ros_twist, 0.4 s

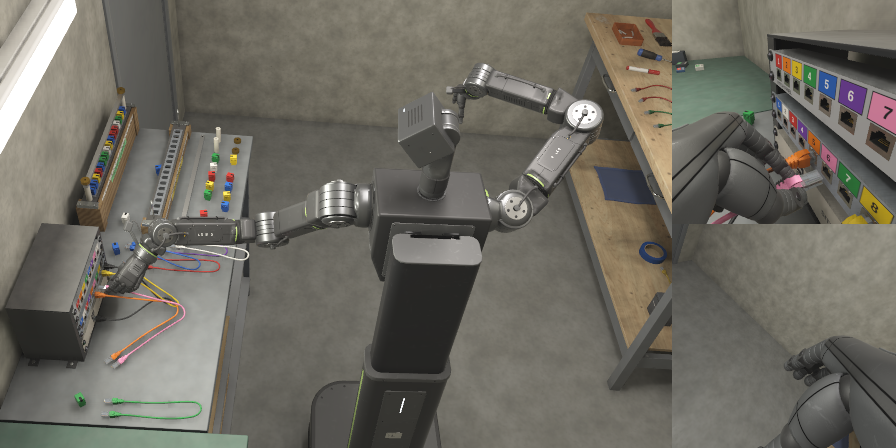R 545 -159 354, 0 0 -100, 100 0 0, 81, tips 13 -10 103, 18 89 104, 3 90 105, -11 90 102, -24 88 86. L 30 792 103, -3 65 -76, 99 -9 -12, 3, tips 14 -28 104, 13 -49 105, 5 -38 52, -8 -36 47, -18 -35 42. Base. Camera -1159 343 1588, 70 -7 -71, -2 -100 8

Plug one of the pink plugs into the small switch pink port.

right_twist: {linear: {x: 0.000, y: 0.000, z: 0.000}, angular: {x: 0.00, y: 0.00, z: 0.00}}
right_gripper: {position: 0.081}
right_thumb: {thumb_x: 0.000, thumb_y: 0.000, thumb_z: 0.000}
right_index: {index_x: 0.000, index_y: 0.000, index_z: 0.000}
right_middle: {middle_x: 0.000, middle_y: 0.000, middle_z: 0.000}
right_ring: {ring_x: 0.000, ring_y: 0.000, ring_z: 0.000}
right_little: {little_x: 0.000, little_y: 0.000, little_z: 0.000}
left_twist: {linear: {x: 0.000, y: 0.005, z: 0.001}, angular: {x: 0.00, y: 0.00, z: 0.00}}
left_gripper: {position: 0.000}
left_thumb: {thumb_x: 0.000, thumb_y: 0.000, thumb_z: 0.000}
left_index: {index_x: 0.000, index_y: 0.000, index_z: 0.000}
left_middle: {middle_x: 0.000, middle_y: 0.000, middle_z: 0.000}
left_ring: {ring_x: 0.000, ring_y: 0.000, ring_z: 0.000}
left_little: {little_x: 0.000, little_y: 0.000, little_z: 0.000}
cmd_vel: {linear: {x: 0.000, y: 0.000}, angular: {z: 0.000}}
